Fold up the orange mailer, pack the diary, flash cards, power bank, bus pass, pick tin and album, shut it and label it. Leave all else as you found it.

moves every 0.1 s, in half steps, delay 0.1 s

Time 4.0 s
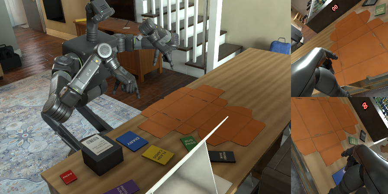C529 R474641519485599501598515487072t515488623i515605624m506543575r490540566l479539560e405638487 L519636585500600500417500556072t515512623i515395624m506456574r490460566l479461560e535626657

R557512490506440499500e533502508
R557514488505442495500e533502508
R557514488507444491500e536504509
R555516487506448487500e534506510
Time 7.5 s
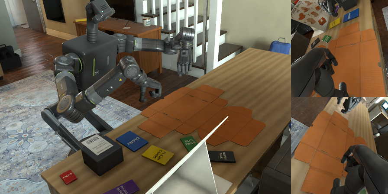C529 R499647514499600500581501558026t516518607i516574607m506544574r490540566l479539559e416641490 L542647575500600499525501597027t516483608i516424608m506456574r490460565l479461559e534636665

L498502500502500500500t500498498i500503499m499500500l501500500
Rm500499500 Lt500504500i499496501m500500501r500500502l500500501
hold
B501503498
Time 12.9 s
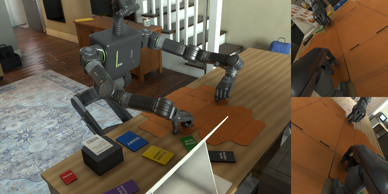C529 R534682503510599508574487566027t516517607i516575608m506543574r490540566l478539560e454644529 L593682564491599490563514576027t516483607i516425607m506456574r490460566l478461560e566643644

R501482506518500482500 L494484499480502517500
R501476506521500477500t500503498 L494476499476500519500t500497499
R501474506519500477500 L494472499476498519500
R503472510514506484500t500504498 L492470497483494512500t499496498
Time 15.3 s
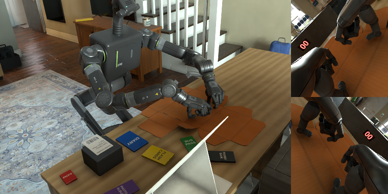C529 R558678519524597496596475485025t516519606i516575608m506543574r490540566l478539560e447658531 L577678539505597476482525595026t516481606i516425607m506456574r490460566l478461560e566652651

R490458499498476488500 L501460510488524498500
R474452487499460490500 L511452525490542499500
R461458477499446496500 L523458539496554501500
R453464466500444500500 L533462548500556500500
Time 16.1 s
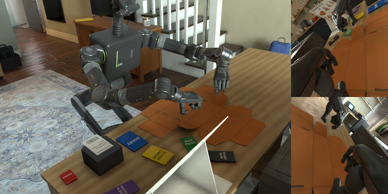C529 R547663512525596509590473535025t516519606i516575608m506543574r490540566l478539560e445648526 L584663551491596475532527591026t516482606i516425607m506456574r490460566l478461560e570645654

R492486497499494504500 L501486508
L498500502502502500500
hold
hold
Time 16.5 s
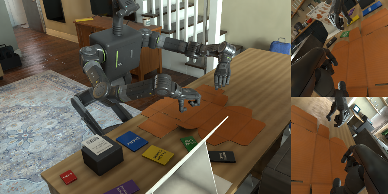C529 R545659511522597510589476540025t516519606i516575608m506543574r490540566l478539560e448643525 L585660552491597478537524590026t516481606i516425607m506456574r490460566l478461560e570640651

R498470502 L498468502
R496442501500498500500 L497440504
R492436497497490504500 L488432520504506497500
R485462490495478509500 L479452541507514495500
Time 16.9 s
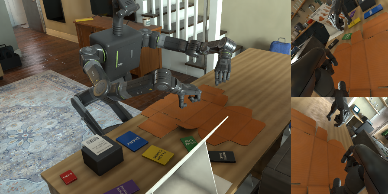C529 R544651510521597509588477542025t516519606i516575608m506543574r490540566l478539560e450638525 L584650554491597479538523590026t516481606i516425607m506456574r490460566l478461560e571636651

R467504476494468513500 L465474571511518494500
R449544464492464513500 L454492593513520494500e519500566
R442572459492466513500 L445504590515520494500e516500562
R449572466493474509500 L443508560517516492500
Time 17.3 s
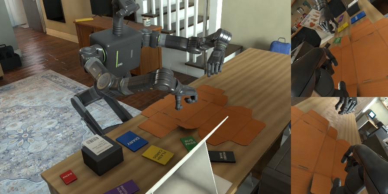C529 R536657504511599508578487562025t516519606i516575608m506543574r490540566l478539560e454633526 L576647570494599488550514585026t516481606i516425607m506456574r490460566l478461560e574635662

R467548480497486504500 L440518506515508494500
L440530460511500494500
L443540433508496497500
L449546432507494495500
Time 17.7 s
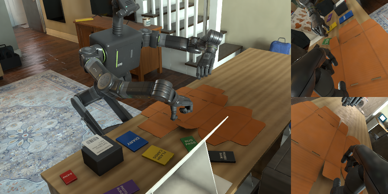C529 R532663501508599507574489567025t516519606i516575608m506543574r490540566l478539560e454633526 L566651567497600496553505585026t516481606i516425607m506456574r490460566l478461560e573635660

R498500502 L461560451507496495500
L474568469505496495500
L489574489
L496574499e497528506
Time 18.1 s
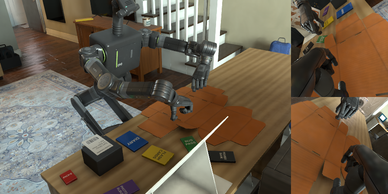C529 R532663501508599507574489566025t516519606i516575608m506543574r490540566l478539560e454633526 L560663558500600500550499587026t516481606i516425607m506456574r490460566l478461560e570639651

L500574502
L500572502
L498560502
L498544502
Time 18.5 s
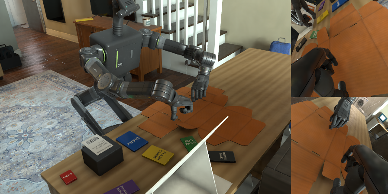C529 R532663501508599507574489566025t516519606i516575608m506543574r490540566l478539560e454633526 L560677558500600500550500587026t516481606i516425607m506456574r490460566l478461560e569645652

L500532502
L498526502
L498514502
L498508502
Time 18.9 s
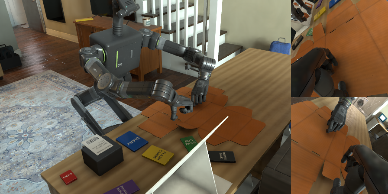C529 R532663501508599507574489566025t516519606i516575608m506543574r490540566l478539560e454633526 L560683558500600500550500587026t516481606i516425607m506456574r490460566l478461560e568649653

hold
hold
R499526504505500495500 Li500499501
R501550504511500489500 Li500499502
R498560502514500484500
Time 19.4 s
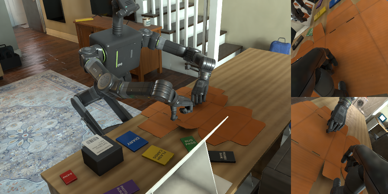C529 R532666501510599509574486566025t516519606i516575608m506543574r490540566l478539560e454637527 L560683558500600500550500587026t516481606i516425607m506456574r490460566l478461560e568649653

R498552502514500482500
R501540506516500482500 Lt500500501
R508528511516500482500
R512514517512500486500 Li499498502
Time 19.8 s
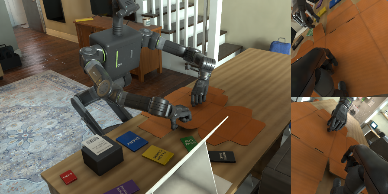C529 R533675502522595520571470564025t516519606i516575608m506543574r490540566l478539560e453643528 L560683558500600500550500587025t516481606i517426607m506456574r490460566l478461560e568649653

R515508518509500491500
R510502515
R505500509502502498500
R507484507498512500500e474506489
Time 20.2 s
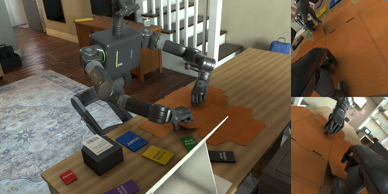C529 R536676505528593525569463562025t516519606i516575608m506543574r490540566l478539560e453645528 L560683558500600499550500587025t516481607i516425607m506456574r490460566l478461560e568649653

R511466509498524502500e458514485 Li499498502
R516456516498530502500
R523458521500532500500 Li499497502
R534464526500534500500
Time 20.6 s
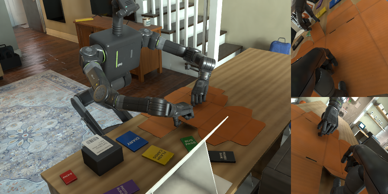C529 R538671506529593520577464553025t516519606i516575608m506543574r490540566l478539560e447648526 L560683558500600499550500587025t516481607i516426607m506456574r490460566l478461560e568649653

R540472529500538500500 Lt501501500
R545486532500540498500
R545500538499540496500t500500501
R546514540500540500500 Li499497502
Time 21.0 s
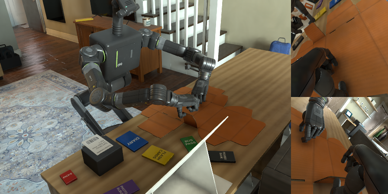C529 R546665511533594512588465532026t516519606i516575608m506543574r490540566l478539560e442651526 L560683558500600499550500587026t517482607i516425607m506456574r490460566l478461560e568649653

R543524537499542506500
R540536531500544512500 Li499496502
R534544526500544514500e525496509
R525550519500538512500e523500509 Lt499500500
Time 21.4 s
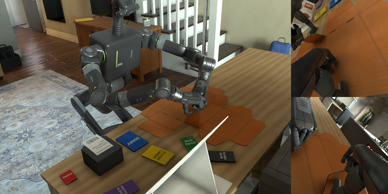C529 R554669517531595502595469505026t516518607i516575608m506543574r490540566l478539560e443654527 L560683558500600499550500587026t517482607i516425607m506456574r490460566l478461560e568649653

R518548514499530510500t500500499 Lt499500499
R509534507501518506500
R502510502500506500500
R496482501499490492500t501500500 Lt500500501
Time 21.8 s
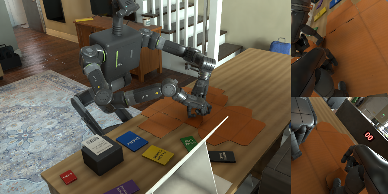C529 R558678520524597496596476485026t516518606i516575608m506543574r490540566l478539560e447655529 L560683558500600499550501587026t516482606i516425607m506456574r490460566l478461560e568649653

R490460499498474488500
R476454487499458490500
R462456473499448496500
R453464464500446502500
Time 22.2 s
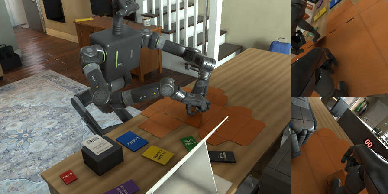C529 R557672519530595499595470500026t517518606i516575608m506543574r490540566l478539560e444653527 L560683558500600499550501587026t516482607i516425608m506456574r490460566l478461560e568649653

R451464464501448504500t499500500 Lt500500499
R458458471499458508500
R469450480497468508500
R483462490497482506500
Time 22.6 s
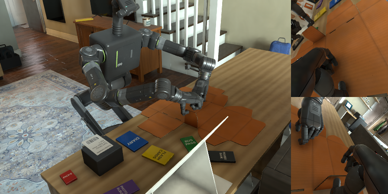C529 R547664513526596509591472532026t516518606i516575608m506543574r490540566l478539560e445647525 L560683558500600499550500587026t516481606i516425607m506456574r490460566l478461560e568649653

hold
R498500500500500502500 Li499496502
hold
hold
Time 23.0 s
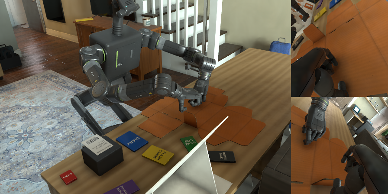C529 R545659511523597510588475540026t516519606i516575608m506543574r490540566l478539560e447642525 L560683558500600499550501587026t516481606i516425607m506456574r490460566l478461560e568649653

hold
L498474502
L498438500
L498408500i500500501
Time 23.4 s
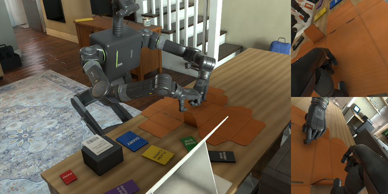C529 R545660511522597510589476539026t516519606i516575608m506543574r490540566l478539560e447642525 L560680558500600500550500587027t516481606i516422609m506456574r490460566l478461560e568649653

L499404504500500500500t500500501i501503499
L506404511498502502500i501503498e509448495
L515408524496504503500
L537420552493506505500i500501499
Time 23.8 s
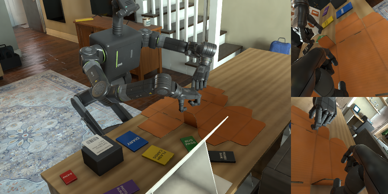C529 R545659511522597510589476539026t516519606i516575608m506543574r490540566l478539560e447642525 L561661559500600499551501586026t516481607i516424608m506456574r490460566l478461560e570640651

L554438576491506507500
L564456574489504508500
L561470552487500508500
L553486501487492508500
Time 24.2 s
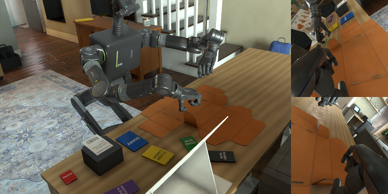C529 R545659511522597510589476539026t516519606i516575608m506543574r490540566l478539560e447642525 L573648572495599491553511584026t516481607i516425607m506456574r490460566l478461560e574636663

L544500454489486508500
L537508427491486505500e488486441
L534510425492486503500
L532518433490482503500
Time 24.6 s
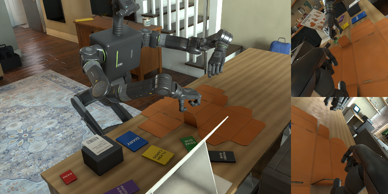C529 R545659511522597510589476539026t516519606i516575608m506543574r490540566l478539560e447642525 L580648562491598484545518587026t516481607i516425607m506456574r490460566l478461560e573635658

L525534446490482503500
L516556470492488503500
L505564489496494501500
L500548500
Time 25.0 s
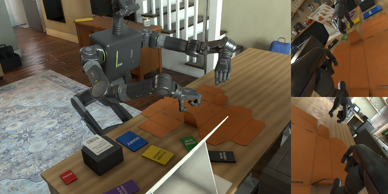C529 R545659511522597510589476539026t516519606i516575608m506543574r490540566l478539560e447642525 L585657553490597478536524590026t516481607i516425607m506456574r490460566l478461560e570639651

hold
hold
hold
hold
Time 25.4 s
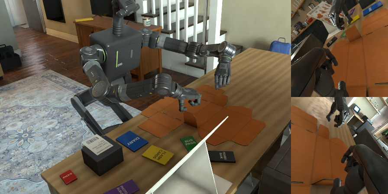C529 R545659511522597510589476539026t516519606i516575608m506543574r490540566l478539560e447642525 L585660553491597478536524590026t516481607i516425607m506456574r490460566l478461560e570641652

R498470500 L498470500
R496440503 L498440502500502500500
R479432511497492504500 L503436508503512496500
R459450524495486509500 L511462519509524495500
R428474536493482511500 L525506537513532492500
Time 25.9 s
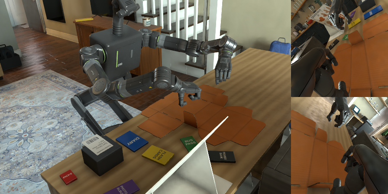C529 R544650512521597510588477541026t516519606i516575608m506543574r490540566l478539560e448638524 L586651553491597479539523589026t516481607i516425607m506456574r490460566l478461560e570636650

R407492547493480511500e437504478 L535546554513536492500
R412504552492480515500 L540572559513532492500
R441508554492482517500 L533572552509526495500
R495518555494490515500 L521550534506514497500
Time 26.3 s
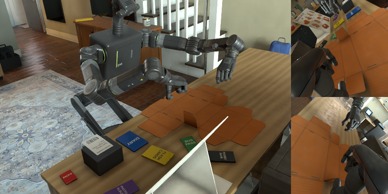C529 R528647520513599506584486553026t516519606i516575608m506543574r490540566l478539560e437638520 L592657562492599489559513580026t516481607i516425607m506456574r490460566l478461560e569632645

R540530557495500511500
R564540560495504509500
R564548556495506507500
R546558542495506507500
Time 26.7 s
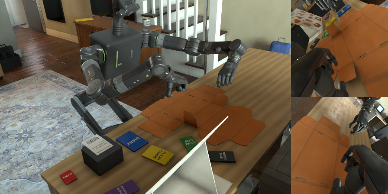C529 R534653532503600502583496555026t516519606i516575608m506543574r490540566l478539560e446639523 L595663567493599492564511576026t516481607i516425607m506456574r490460566l478461560e569633645

R528570527497504504500
R511574511498502502500
R503574504e495528505
R498574502
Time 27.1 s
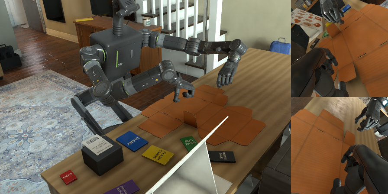C529 R539665536500600500585500553026t516519606i516575608m506543574r490540566l478539560e448643525 L595663567493599492564511576026t516481607i516425607m506456574r490460566l478461560e569633645

R496570501
R498556500
R498544500
R498532502
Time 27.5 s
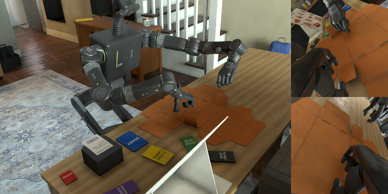C529 R539678536500600500585500553026t516519606i516575608m506543574r490540566l478539560e446650526 L595663567493599492564511576026t516481607i516425607m506456574r490460566l478461560e569633645

R498526502
R498516500
hold
hold
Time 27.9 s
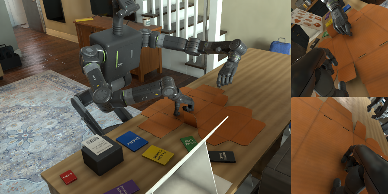C529 R540683537501600500585499553025t516519606i516575607m506543574r490540566l478539560e445652527 L595663567493599492564511576026t516481607i516425607m506456574r490460566l478461560e569633645

Ri500501501 L496528501495500505500
L496550501487500510500
L498560502483500512500
L498550502482500515500
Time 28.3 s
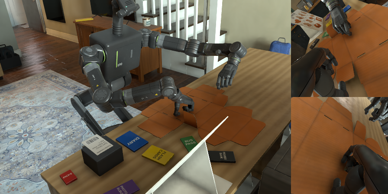C529 R540683536501600500585499553025t516519606i516575607m506543574r490540566l478539560e445652527 L595669566489598487563517576026t516481607i516425607m506456574r490460566l478461560e568638646

Rt501500501 L494540497482500515500
L489528491482500515500
Ri499501502 L484516486485500512500
L482508486489500510500e497504496
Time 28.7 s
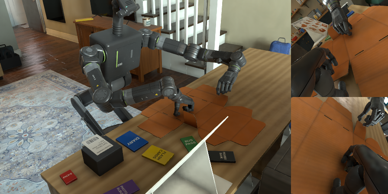C529 R540683536501600500585499553025t516519606i517575607m506543574r490540566l478539560e445652527 L593676565479595475561533573026t516481607i516425607m506456574r490460566l478461560e567644646

L485502490e500498498
Rt500499500i499502501 L494498497498498502500
L495484495500490498500
L492472489502480498500
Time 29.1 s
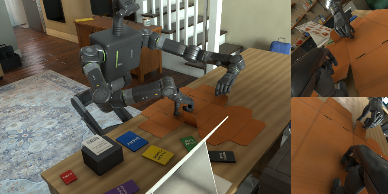C529 R540683536501600500585499553025t516519606i516575607m506543574r490540566l478539560e445652527 L591676563476593471559537572026t516481607i516425607m506456574r490460566l478461560e568645648

Ri499502502 L488462485502474498500
L483460480502472500500
L478464475500470500500t500500499
Ri499503502 L474470469500470500500
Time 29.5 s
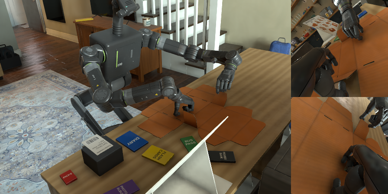C529 R540683537501600500585499553026t516518606i516574607m506543574r490540566l478539560e445652527 L589669559483594469545535582026t516482607i516425607m506456574r490460566l478461560e569647655

L473480465500468500500
L472490457498466500500t501500499
L470502456498464500500
L468510458500462500500
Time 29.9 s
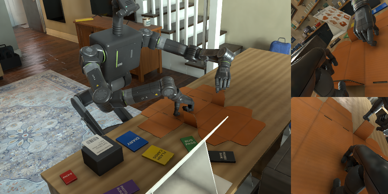C529 R540683536501600500585499553026t516518607i516575607m506543574r490540566l478539560e445652527 L585665553489594466529535589026t516482606i516425607m506456574r490460566l478461560e570648658

L466518460504462499500t500500501
L471526462508462499500
Ri499504501 L475536467512460498500e497490478
L482542472514460500500
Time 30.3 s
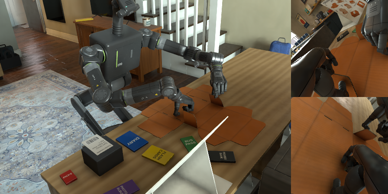C529 R540683536501600500585499553026t516518607i516575607m506543574r490540566l478539560e445652527 L580669544498595468505533594026t517481606i516425607m506456574r490460566l478461560e569649657

Ri499504502 L485546480512468500500
L490544485508476501500
L493530493t500500499
Ri499503502 L496512499
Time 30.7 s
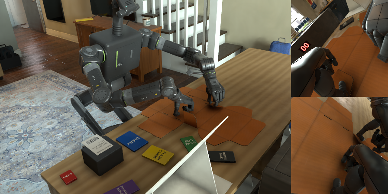C529 R539683536501600500585499553026t516519606i516575607m506543574r490540566l478539560e445652527 L577678540504597476482524595026t517481607i516425607m506456574r490460566l478461560e567650652

L499482504494510499500
L501460510488524498500
L513450524488542498500t501500500
L523456539494552499500
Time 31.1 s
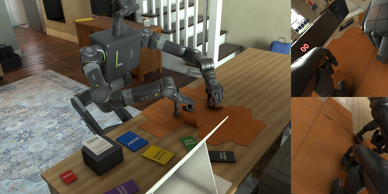C529 R539683536501600500585499553026t516518606i516575607m506543574r490540566l478539560e445652527 L577675540503596472489528595026t517481606i516425607m506456574r490460566l478461560e568650654

L533464548500556500500t500500501
L533464550506552501500
L528456543508542499500
L520450532510530497500
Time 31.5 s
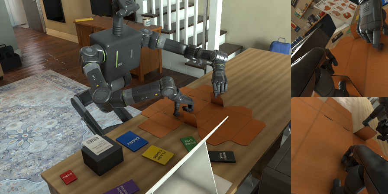C529 R540683536501600500585499553026t516518606i516575607m506543574r490540566l478539560e445652527 L583665550493596473526528592026t517481607i516425607m506456574r490460566l478461560e570644655

Rt500501500 L510464517508518497500
hold
hold
hold
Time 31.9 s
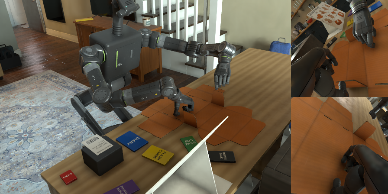C529 R539683536501600500585499553025t516519606i516575607m506543574r490540566l478539560e445652527 L585659553491597478537524590026t517481607i516425607m506456574r490460566l478461560e570639652

hold
R498474500t500499500
R498438500
R500406502i500500501 L498500502
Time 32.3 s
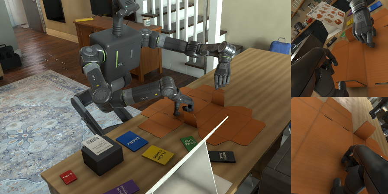C529 R539682536500600500585500553026t516519606i516577609m506543574r490540566l478539560e445652527 L585660553491597478536524590026t517481607i516425607m506456574r490460566l478461560e570640652

R496402503i501498499
R487404496500498498500i501497498e509446489
R476408483503496496500e494450485
R450422458505496493500
